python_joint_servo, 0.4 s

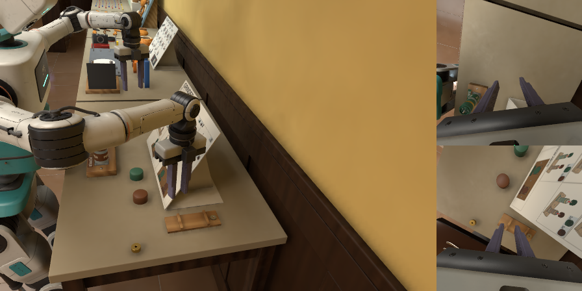R joints 109 54 -109 93 -79 86 -75, 487 -317 115, -1 1 -100, 93 37 -1, 30. L joints 110 62 -95 108 -77 99 -20, 420 300 183, 0 0 -100, 92 38 0, 58. Torso joints 362. Base. Camera 320 -1003 693, 31 80 -51, 95 -30 11
right.servo_j([1.897, 0.947, -1.907, 1.626, -1.375, 1.499, -1.316])
right.gripper.move(0.030)
left.servo_j([1.919, 1.078, -1.659, 1.893, -1.343, 1.723, -0.350])
left.gripper.move(0.058)
torso.move(0.362)
base.move(0.000, 0.000, 0.000)

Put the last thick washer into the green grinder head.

right.servo_j([1.742, 0.814, -1.870, 1.170, -1.394, 1.459, -2.166])
left.servo_j([1.918, 1.078, -1.660, 1.892, -1.344, 1.723, -0.352])
